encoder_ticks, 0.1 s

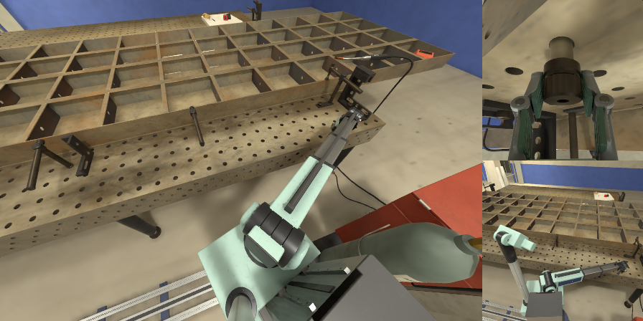R joints 74 84 178 178 14 -55 -28, 351 -874 53, 33 -41 -85, 78 63 0, 39. Torso joints 663. Base. Camera 16 130 823, 49 -32 -81, -55 -84 0
2889,3003,178,178,2212,1422,1731,39,663,0,0,2048

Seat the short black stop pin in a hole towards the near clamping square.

2889,2986,179,179,2215,1439,1725,0,663,0,0,2048
